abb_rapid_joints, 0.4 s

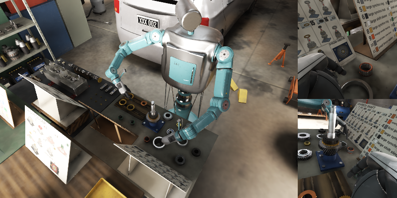R joints 27 62 -33 95 107 -63 -27, 402 -279 131, -34 36 -87, 72 69 0, 51, tips 15 2 124, 15 92 126, 6 43 74. L joints 41 20 -33 65 69 -55 -6, 555 103 57, -22 -50 -84, -92 40 0, 67, tips 15 10 124, 16 -102 125, 7 -44 74. Torso joints 347. Base. Camera 1075 396 1105, -54 -40 -74, -56 83 -4
T_ROB_R: MoveAbsJ [27.0,61.9,-32.6,95.1,106.5,-63.3,-26.8], vmax, fine, tool0;
T_ROB_R: g_MoveTo 50.8;
T_ROB_R: Set_thumb [15.0,1.8,124.5];
T_ROB_R: Set_index [15.0,91.9,125.5];
T_ROB_R: Set_middle [6.2,43.2,74.0];
T_ROB_L: MoveAbsJ [40.6,19.9,-33.2,65.2,69.5,-54.7,-5.7], vmax, fine, tool0;
T_ROB_L: g_MoveTo 67.5;
T_ROB_L: Set_thumb [15.2,9.6,123.7];
T_ROB_L: Set_index [15.7,-102.3,124.6];
T_ROB_L: Set_middle [6.6,-43.5,74.2];
Set_torso [347.4];
Set_base [0.0,0.0,0.0];

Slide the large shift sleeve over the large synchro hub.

T_ROB_R: MoveAbsJ [27.1,61.9,-32.6,95.0,106.5,-63.4,-26.8], vmax, fine, tool0;
T_ROB_R: g_MoveTo 48.7;
T_ROB_R: Set_thumb [15.1,2.7,124.0];
T_ROB_R: Set_index [15.0,91.0,125.1];
T_ROB_R: Set_middle [6.2,43.5,74.5];
T_ROB_L: MoveAbsJ [43.3,13.6,-32.9,50.9,71.8,-50.4,-15.9], vmax, fine, tool0;
T_ROB_L: g_MoveTo 67.4;
T_ROB_L: Set_thumb [15.3,9.5,123.8];
T_ROB_L: Set_index [15.7,-102.1,124.6];
T_ROB_L: Set_middle [6.5,-43.5,74.7];
Set_base [0.0,-0.1,0.0];
